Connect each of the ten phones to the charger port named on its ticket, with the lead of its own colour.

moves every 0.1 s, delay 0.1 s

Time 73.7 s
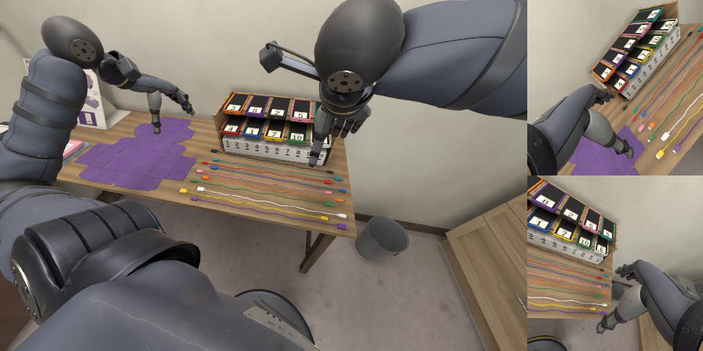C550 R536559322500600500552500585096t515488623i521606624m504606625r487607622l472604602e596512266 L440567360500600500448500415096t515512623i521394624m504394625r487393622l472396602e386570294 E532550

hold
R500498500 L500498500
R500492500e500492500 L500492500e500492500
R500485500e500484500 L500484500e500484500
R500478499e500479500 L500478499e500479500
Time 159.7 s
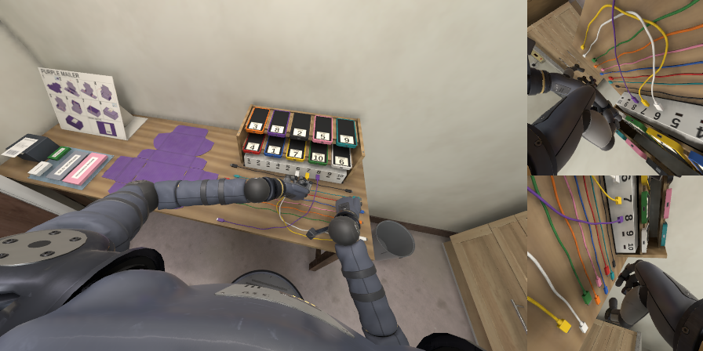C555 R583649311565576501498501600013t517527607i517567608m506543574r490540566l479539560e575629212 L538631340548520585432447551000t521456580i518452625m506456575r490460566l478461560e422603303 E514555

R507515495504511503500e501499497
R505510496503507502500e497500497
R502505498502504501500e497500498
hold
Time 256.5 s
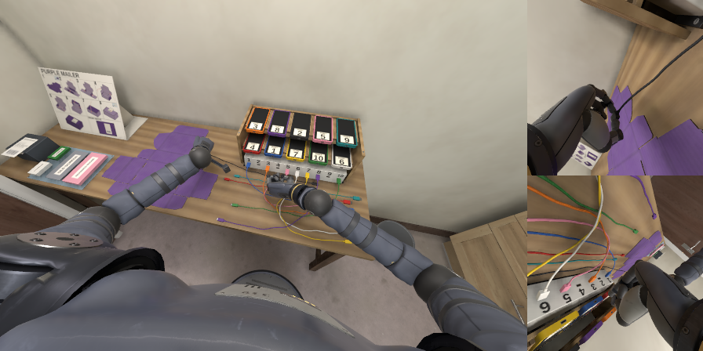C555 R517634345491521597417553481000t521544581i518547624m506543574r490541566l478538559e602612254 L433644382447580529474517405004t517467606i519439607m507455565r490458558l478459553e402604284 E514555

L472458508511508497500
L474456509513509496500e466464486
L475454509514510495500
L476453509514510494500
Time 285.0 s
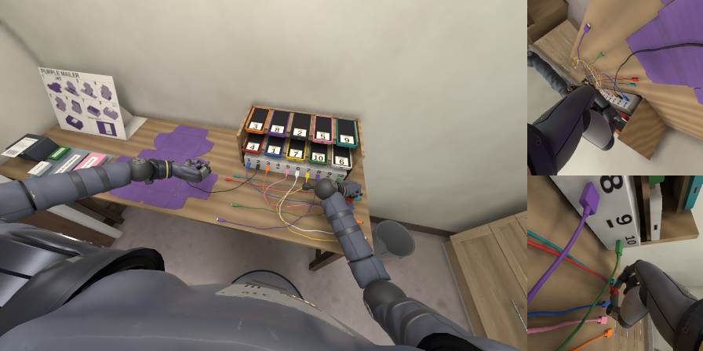C555 R592659331552580471556493583004t518533606i518560609m506545565r490543558l478542552e577625247 L448631357548520585432447551000t521456581i517452625m506456575r490460566l478461560e374565271 E514555

R521474493502494503500
R526468491502493503500
R527461491502493504500e530493486
R525457492502493505500t500503499i501494497e529492490
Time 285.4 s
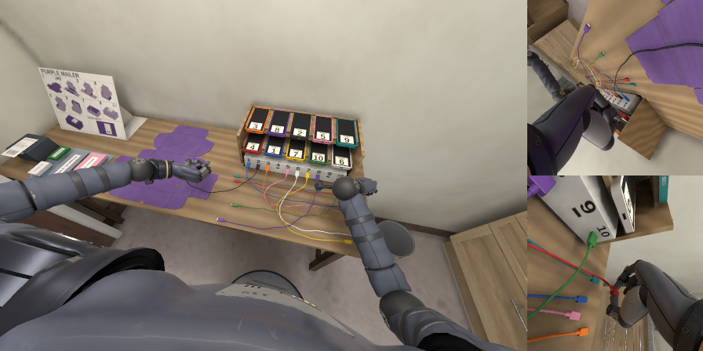C555 R599649328551583477550493587004t518533606i518560609m506545565r490543558l478542552e585625242 L448631357548520585432447551000t521456581i517452625m506456575r490460566l478461560e374565271 E514555

R521452494503493506500t500502499e525491496
R516450496503494507500t500503499e520491502
R513447497503495507500t500504498m500500499r500500499e517489509
R512446497504495508500t500503499e515488514
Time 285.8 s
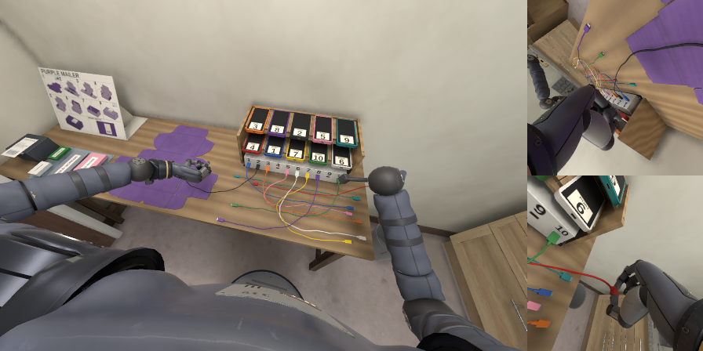C555 R608627326545588487540493591004t518533606i518560609m506545565r490543558l478542552e595621240 L448631357548520585432447551000t521456581i517452625m506456575r490460566l478461560e374565271 E514555

R512445498504495508500
R511445498503495508500m500500501
R509445498503495508500r500500501
R508446499503496508500
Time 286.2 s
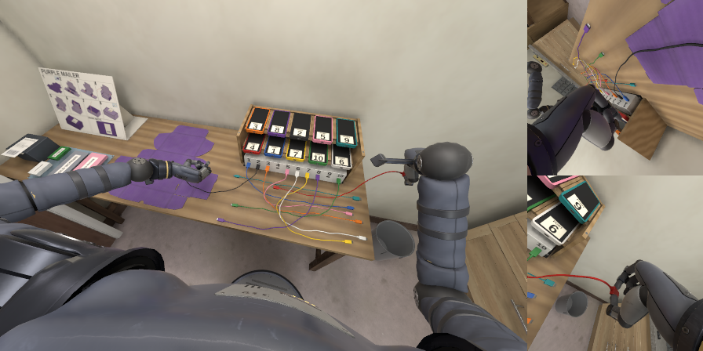C555 R613604325535594494534493594004t518533606i518560609m506545565r490543557l478542552e601615248 L448631357548520585432447551000t521456581i517452625m506456575r490460566l478461560e374565271 E514555

R505451500502497508500l500499501
R503457501502497507500e530467517
R502459501502496507500e550454501
R503453499502497508500t500503498e554444497
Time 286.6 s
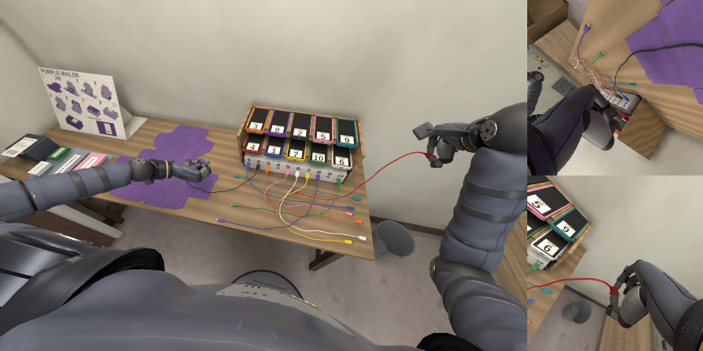C555 R614586326526597499530493595004t518533606i518560609m506545565r490543558l478541553e609605259 L448631357548520585432447551000t521456581i517452625m506456575r490460566l478461560e374565271 E514555

R501448499503497509500t499504498i501493497m500500499r500500499l501501499e542443501
R499448501503497509500t500505497r500500498e530447503
R497452502502497508500t500506497i502492496m500500498l500501499e521454504
R497459502502497506500t500505498r500501499e514463504
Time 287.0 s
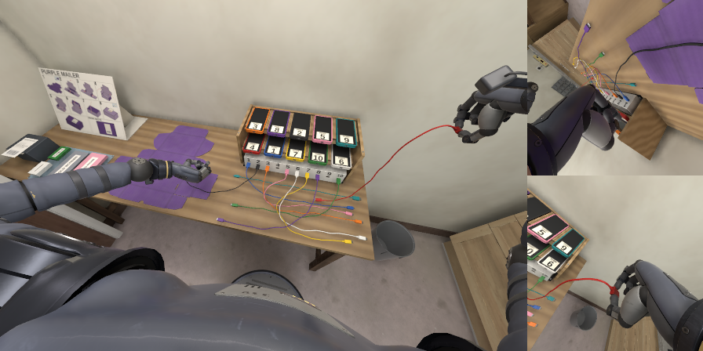C555 R614563326513599504526493596004t517533606i518560609m506545564r490543557l479542552e627582259 L448631357548520585432447551000t521456581i517452625m506456575r490460566l478461560e374565271 E514555

R497466501501498505500t500503499i501494497l500500499e509468505
R498472500501499504500i500495497l501500500e506473504
R498475500501499503500m500500501r500499501e504477504
R497477501501498502500m500500502l500499501e504478502
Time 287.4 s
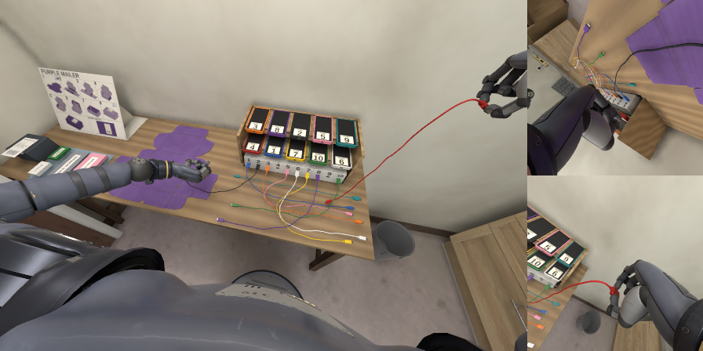C555 R612549326507600505524493597004t517533606i518560609m506545563r490543556l478542551e631567261 L448631357548520585432447551000t521456581i517452625m506456575r490460566l478461560e374565271 E514555

R496477501501499502500l500499501e502478504
R496477501501499502500e502479503
R496478501501499502500e501479503
R497479501501499502500e502479500
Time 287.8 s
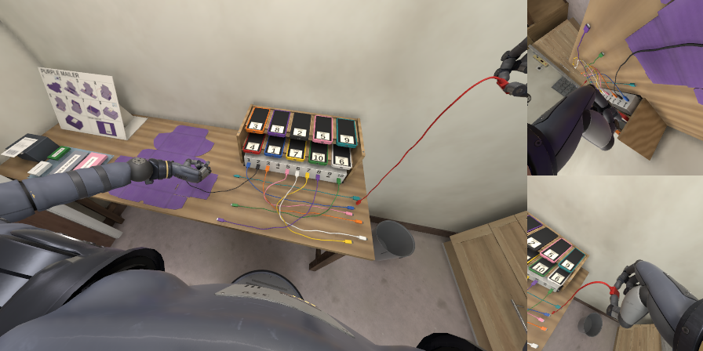C555 R611540327504600506522493597004t517533606i518560609m506545565r490542557l478541552e632558263 L448631357548520585432447551000t521456581i517452625m506456575r490460566l478461560e374565271 E514555

R498483500e502483499
R499491500e502491498
hold
hold
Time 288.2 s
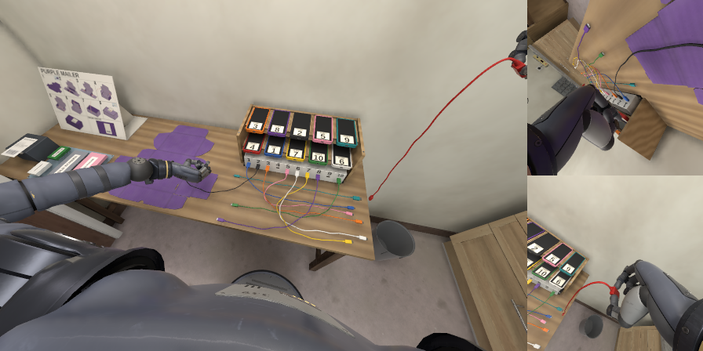C555 R610533327502600507521493597004t517533606i518560609m506545565r490542557l478541552e633550263 L448631357548520585432447551000t521456581i517452625m506456575r490460566l478461560e374565271 E514555

hold
hold
hold
hold
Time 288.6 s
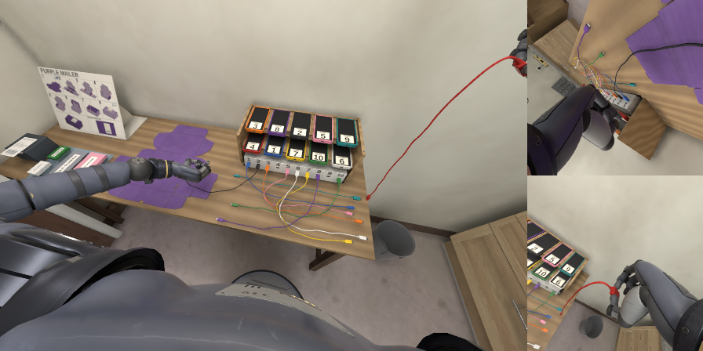C555 R610533327502600507521493597004t517533606i518560609m506545565r490542557l478541552e633550263 L448630357548520585432447551000t521456581i517452625m506456575r490460566l478461560e373564271 E514555

hold
hold
hold
hold
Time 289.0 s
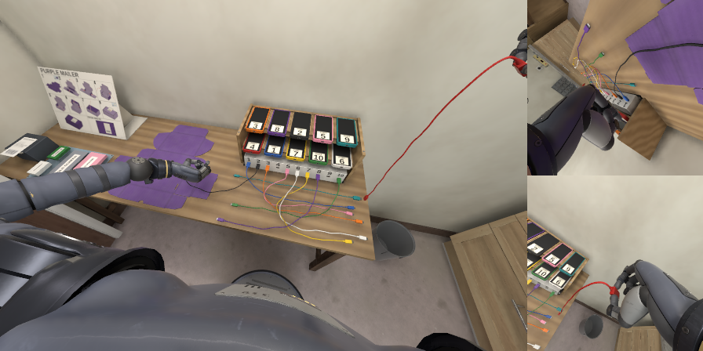C555 R610533327502600507521493597004t517533606i518560609m506545565r490542557l478541552e633550263 L448630357548520585432447551000t521456581i517452625m506456575r490460566l478461560e374564271 E514555

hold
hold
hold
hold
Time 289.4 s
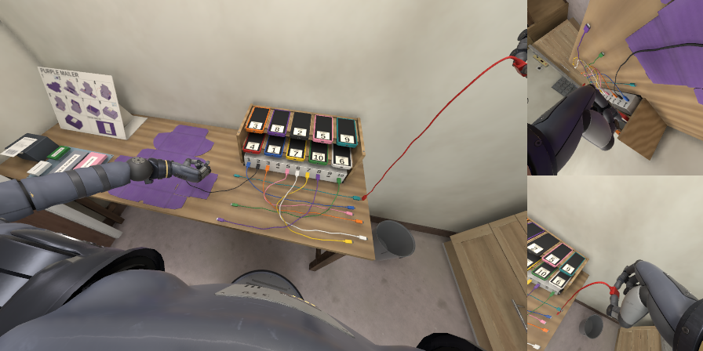C555 R610533327502600507521493597004t517533606i518560609m506545565r490542557l478541552e633550262 L448630357548520585432447551000t521456581i517452625m506456575r490460566l478461560e374565271 E514555

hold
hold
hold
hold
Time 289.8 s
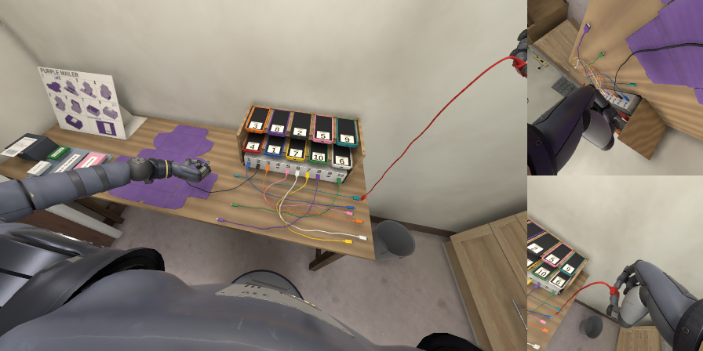C555 R610533327502600507521493597004t517533606i518560609m506545565r490542557l478541552e633550263 L448630357548520585432447551000t521456581i517452625m506456575r490460566l478461560e374565271 E514555

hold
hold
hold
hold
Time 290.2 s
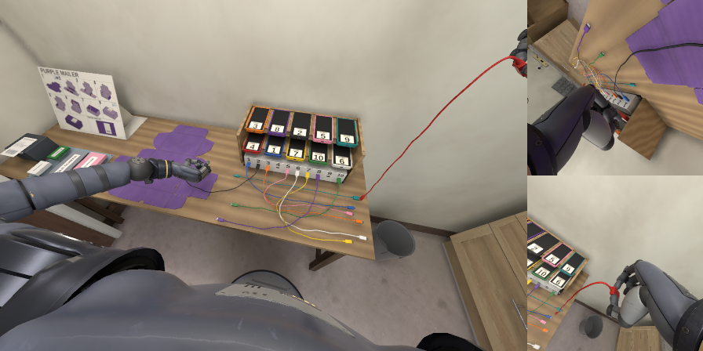C555 R610533327502600507521493597004t517533606i518560609m506545565r490542557l478541552e633550262 L448630357548520585432447551000t521456581i517452625m506456574r490460566l478461560e374565271 E514555

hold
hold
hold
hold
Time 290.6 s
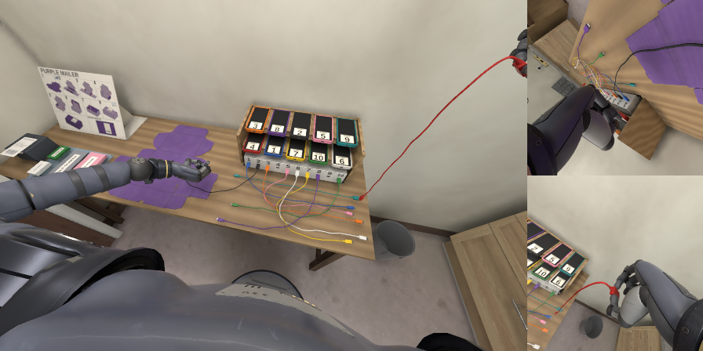C555 R610533327502600507521493597004t517533606i518560609m506545565r490542557l478541552e633550263 L448630357548520585432447551000t521456581i517452625m506456575r490460566l478461560e374565271 E514555

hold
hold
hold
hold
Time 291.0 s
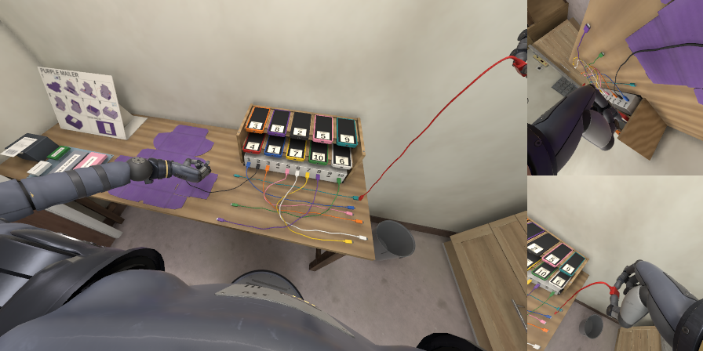C555 R610533327502600507521493597004t517533606i518560609m506545565r490542557l478541552e633550263 L448630357548520585432447551000t521456581i517452625m506456575r490460566l478461560e374564271 E514555

R498500499
R495500499499499500500e502497497
R491500499e503494495
R488500499e502494497
R483500499e501494500
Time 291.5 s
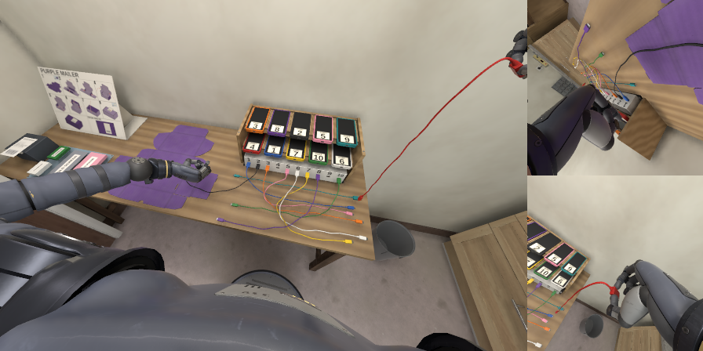C555 R608533327502600506520493598004t517533606i518560609m506545565r490542557l478541552e634549262 L448631357548520585432447551000t521456581i517452625m506456575r490460566l478461560e374565271 E514555

R479501498500499500500e500492499
R474501498500498500500e501487498 Le500500500
R469501497e500484499
R465501497500498501500e498481501
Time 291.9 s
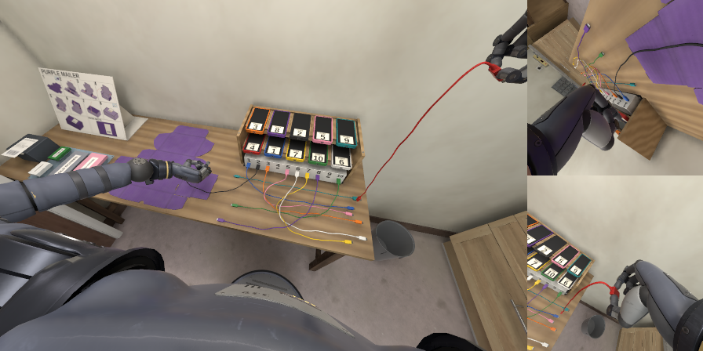C555 R599534326502600506519493598004t517533606i518560609m506545565r490542557l478541552e634546261 L448632357548520585432447551000t521456581i517452625m506456575r490460566l478461560e374565271 E514555

R461501497e496480504
R456502497500498500500t499504498i501494497e494476506
R452502497500497500500t499503498i501495497m500500499e491471507
R449502496500497501500t500504498i501494497e489469508
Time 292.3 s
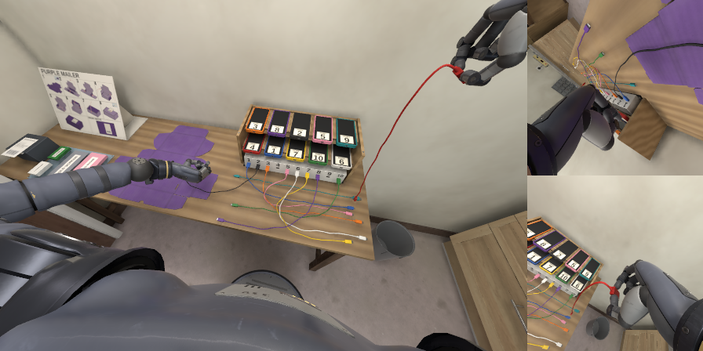C555 R583535325502600506517493598004t517533606i518560609m506545565r490542557l478541552e632537263 L448631357548520585432447551000t521456581i517452625m506456575r490460566l478461560e374565271 E514555

R447502495500497501500r500501499l500501499e484467511
R446502495500497500500t500505497i501492496m500500499e479469517
R446502496500497500500t501506497i502492496e476471519
R446502496500497501500t501507496i502491495e472475522
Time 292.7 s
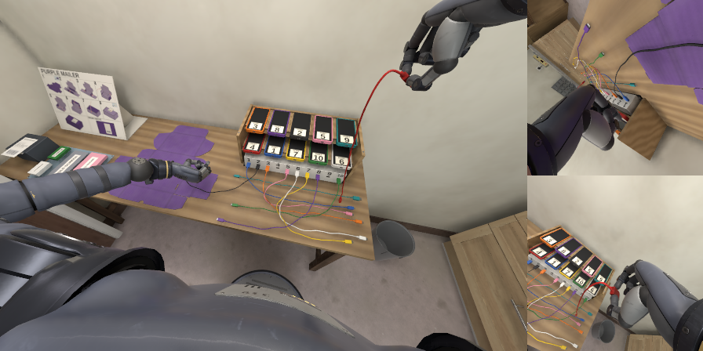C555 R561536323502600506513493599004t517533606i518560609m506545564r490543557l478542551e625523268 L448631357548520585432447551000t521456581i517452625m506456575r490460566l478461560e374565271 E514555

R447502496500497501500t500506497r499500499
R447502496500497500500t500505497i501493496
R447502496500497500500t500504498m500500499e461482524
R447502496500497501500t500502498i501495497m500501500e461475515
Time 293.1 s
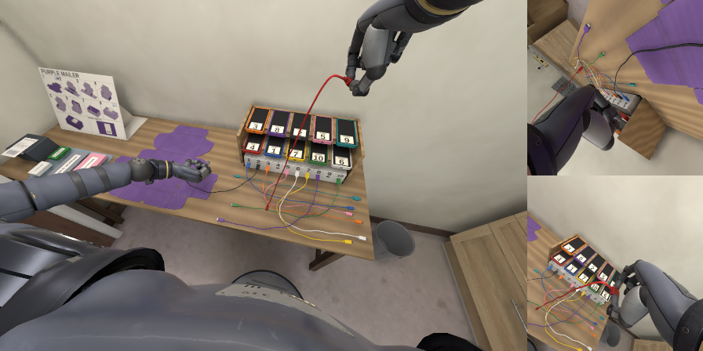C555 R541537321501600506509493599004t517533606i518560609m506545563r490543556l478542551e611514279 L448631357548520585432447551000t521456581i517452625m506456575r490460566l478461560e374565271 E514555

R448502495501497501500m500500501r500500501l501500501e460476512
R452502495t500503498i501494497e460483513
R456502496500498500500e463483508
R461501497500498500500m500500501e467481502
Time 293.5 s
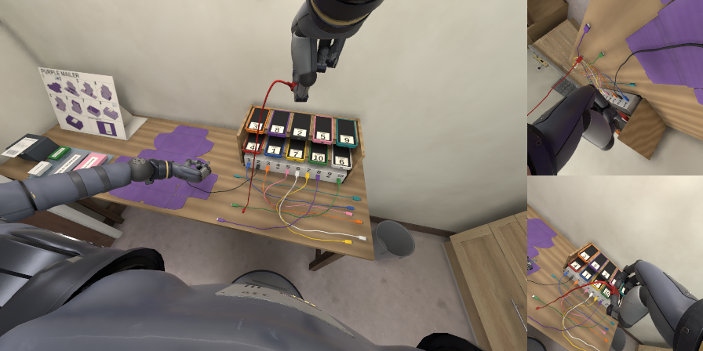C555 R516538319501600507505493600004t517533606i519560609m506545564r490543557l478542552e594505285 L448631357548520585432447551000t521456581i517452625m506456574r490460566l478461560e374565271 E514555

R466501497500498501500l500499500e470486502
R470501497500498501500t500502499e474493504
R474501498i501495497
R479501498500499500500r500499501
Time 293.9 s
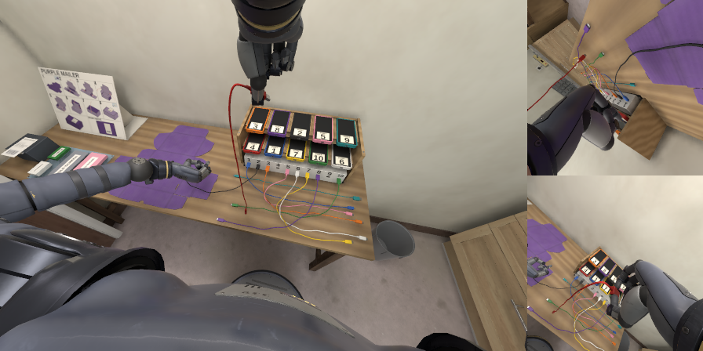C555 R501539318501600507502493600004t517533606i518560609m506545565r490543557l478541552e581499286 L448631357548520585432447551000t521456581i517452625m506456575r490460566l478461560e374565271 E514555

R483500499500499500500l501500501
R488500499
R492500499500499501500
R496500499
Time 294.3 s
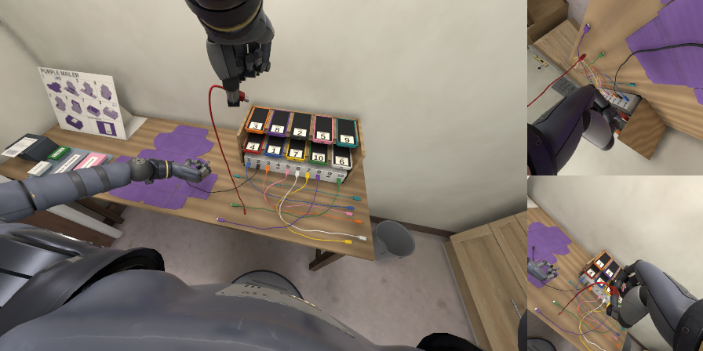C555 R493539317501600507501493600004t517533606i519560609m506545565r490542558l478541553e574498287 L448631357548520585432447551000t521456581i517452625m506456574r490460566l478461560e374565271 E514555

hold
hold
hold
hold
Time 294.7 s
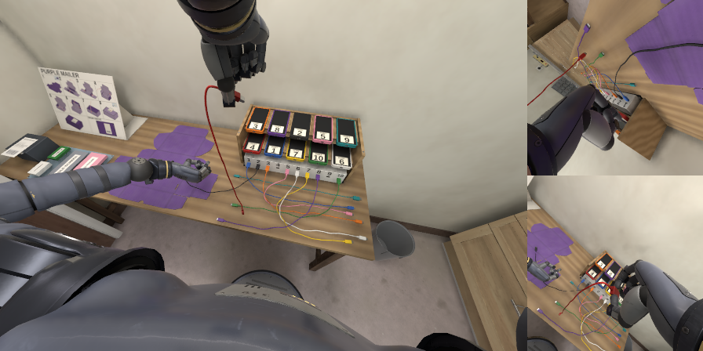C555 R492539317500600506500494600004t517533606i519560609m506545565r490542558l478541553e573498288 L448631357548520585432447551000t521456581i517452625m506456575r490460566l478461560e374565271 E514555

hold
hold
hold
hold
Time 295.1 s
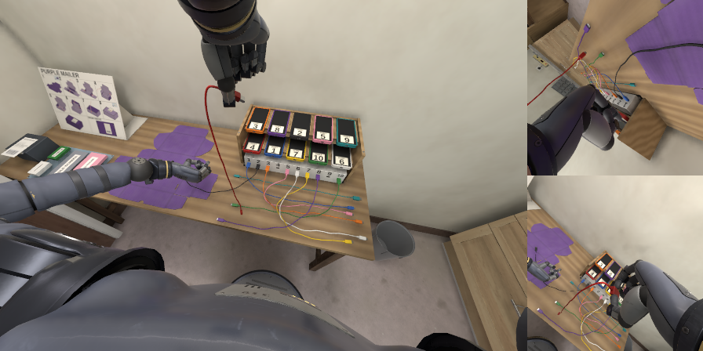C555 R492539317500600506500494600004t517533606i519560609m506545565r490542558l478541553e573498288 L448631357548520585432447551000t521456581i517452625m506456575r490460566l478461560e374565271 E514555

hold
hold
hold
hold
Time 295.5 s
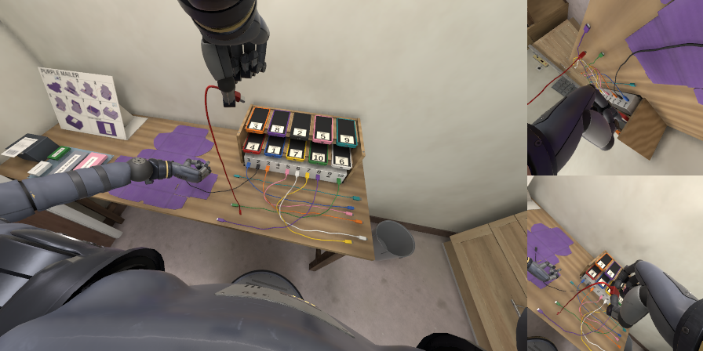C555 R492539317500600506500494600004t517533606i519560609m506545565r490542558l478541553e573498288 L448631357548520585432447551000t521456581i517452625m506456575r490460566l478461560e374565271 E514555

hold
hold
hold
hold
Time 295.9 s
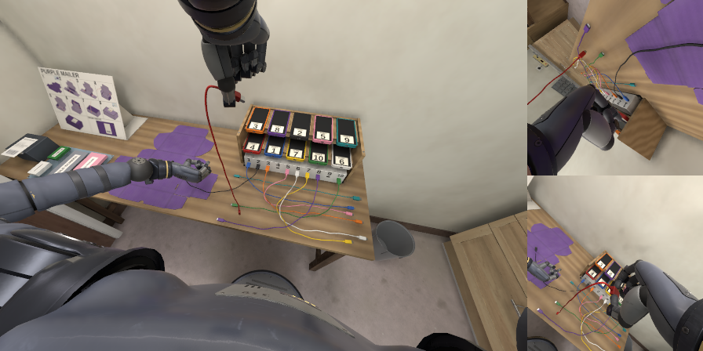C555 R492539317500600506500494600004t517533606i519560609m506545565r490542558l478541553e573498288 L448631357548520585432447551000t521456581i517452625m506456575r490460566l478461560e374565271 E514555

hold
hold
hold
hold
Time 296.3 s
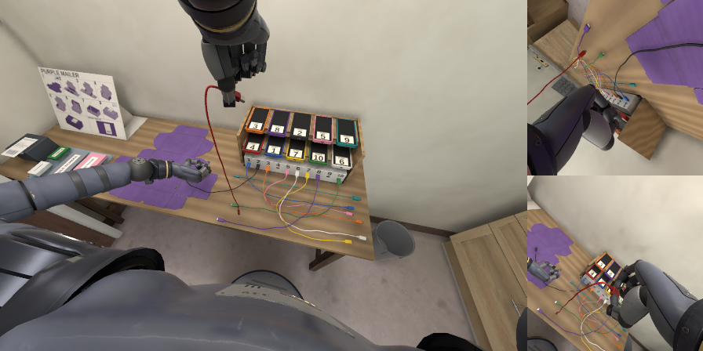C555 R492539317500600506500494600004t517533606i519560609m506545565r490542558l478541553e573498288 L448631357548520585432447551000t521456581i517452625m506456575r490460566l478461560e374565271 E514555

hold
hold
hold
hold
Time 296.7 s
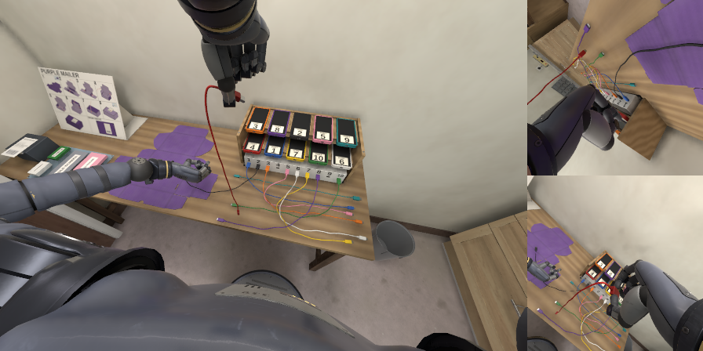C555 R492539317500600506500494600004t517533606i519560609m506545565r490542558l478541553e573498288 L448631357548520585432447551000t521456581i517452625m506456575r490460566l478461560e374565271 E514555

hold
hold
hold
R501507499
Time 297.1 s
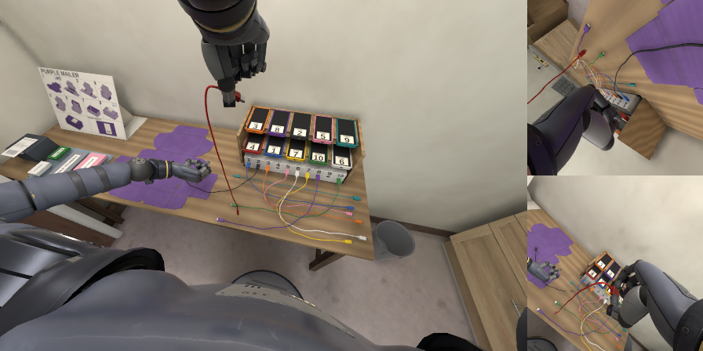C555 R492539317500600506500494600004t517533606i519560609m506545565r490542558l478541553e573498288 L448631357548520585432447551000t521456581i517452625m506456574r490460566l478461560e374565271 E514555

R503515499
R505520499
R508522499
R516525497500499499500
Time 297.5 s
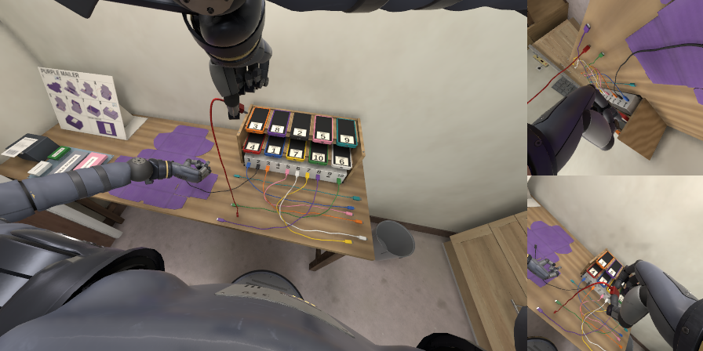C555 R493545317500600507500493600004t517533606i519560609m506545565r490542558l478541553e574500289 L448631357548520585432447551000t521456581i517452625m506456575r490460566l478461560e374565271 E514555

R524528494500497498500
R530530493500496497500e528510499
R533531493500496497500
R534531493500495497500
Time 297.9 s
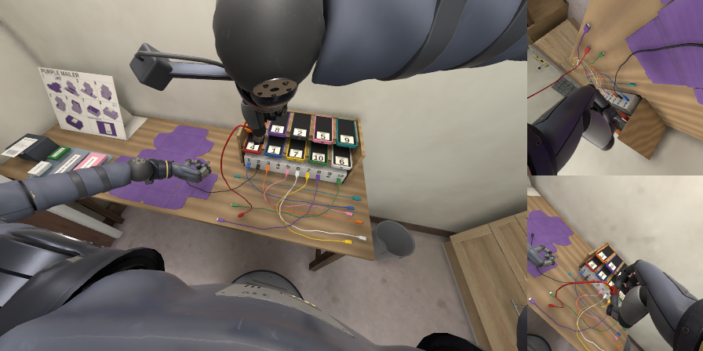C555 R504558314503600507496493600004t517533606i519560609m506545565r490542558l478541553e583505290 L448631357548520585432447551000t521456581i517452625m506456575r490460566l478461560e374565271 E514555

R534533494500494496500
R534535495501492495500
R533537496501491495500
R533538496501489494500
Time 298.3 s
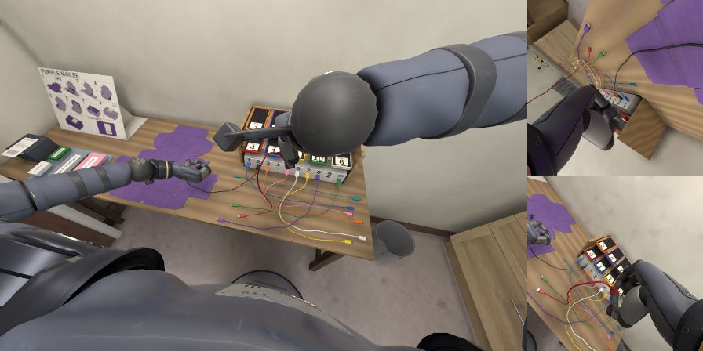C555 R518572312508599509485493599004t517533606i519560609m506545565r490542558l478541553e597513288 L448631357548520585432447551000t521456581i517452625m506456575r490460566l478461560e374565271 E514555

R533540497501487493500e533524488
R531543500502485493500e533525486
R528544502503483493500e530528485
R523544506503483493500t500503498i500494497r500500499e525528487
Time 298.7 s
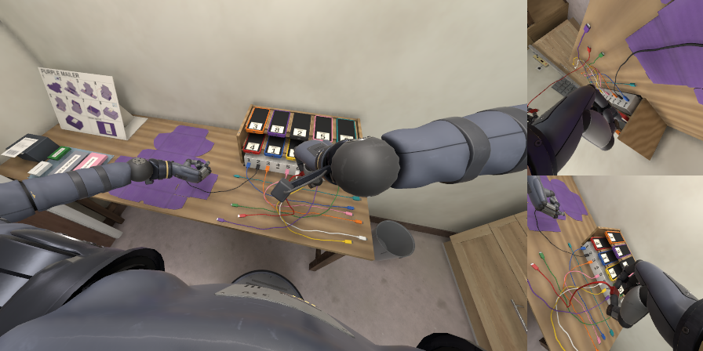C555 R530587312515598512468493595004t517533606i519560609m506545565r490542558l478541553e611524284 L448631357548520585432447551000t521456581i517452625m506456575r490460566l478461560e374565271 E514555

R519543510503483492500t500504498i501493497m500500499r500501499l500501499
R513542514504483493500t500505497r500501498
R508541517505483493500t500506497i501492496l500501499
R503540520506483494500t500507497i501491495m500500499l500500499e502521502
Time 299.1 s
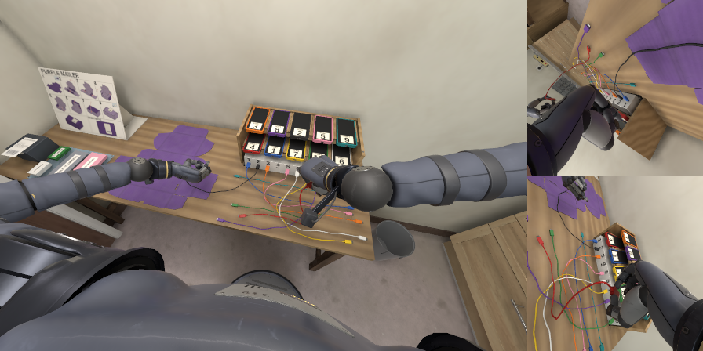C555 R539608317521595523442493581004t517533606i518560609m506545564r490543557l478542552e619535280 L448631357548520585432447551000t521456581i517452625m506456575r490460566l478461560e374565271 E514555

R500538522506483494500
R496538524506482494500
R492538525506483495500 L501500500
R486537526506484496500 L508502498
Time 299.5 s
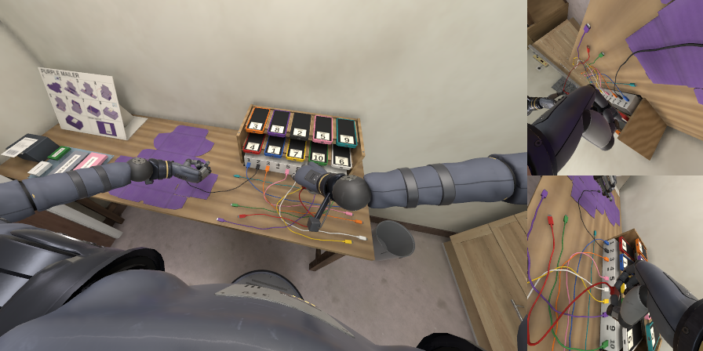C555 R539622326523591535425494565004t517533606i518560609m506545563r490543556l478542551e619544282 L448631357548520585432447551000t521456581i517452625m506456574r490460566l478461560e374565271 E514555

R482535527505484497500e481522516 L518505495
R478532526504485497500e477518518 L530508491
R475529525504487498500e474519518 L539510489
R472527524503489499500e471519518 L545512487
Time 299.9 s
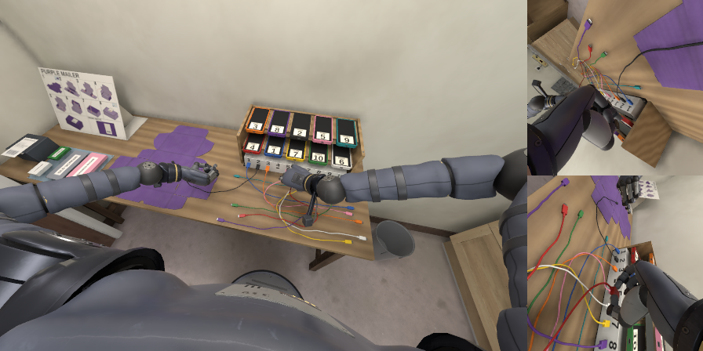C555 R532638337518587546411495546004t517533606i518560609m506545563r490543556l478542551e611553288 L455633355548520585432447551000t521456581i517452625m506456575r490460566l478461560e375569272 E514555

R472524524503490499500 L546512486
R479517519502492499500 L537509489
R487511513502495500500 L526507492
R492508510501497500500 L521506493499501500500
